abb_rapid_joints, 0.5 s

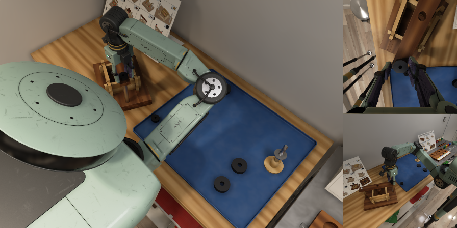R joints 10 108 -65 110 -64 105 22, 485 313 199, 0 0 -100, 100 -5 0, 41. Torso joints 611. Base. Camera 54 -348 1046, 42 39 -82, 70 -71 2
MoveAbsJ [9.6,108.3,-65.5,110.5,-63.6,104.8,21.6], vmax, fine, tool0;
g_MoveTo 41.5;
Set_torso [610.6];
Set_base [0.0,0.0,0.0];

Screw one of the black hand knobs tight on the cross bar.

MoveAbsJ [9.4,107.8,-65.0,110.6,-64.1,105.4,-40.9], vmax, fine, tool0;
Set_base [-0.2,0.0,0.0];
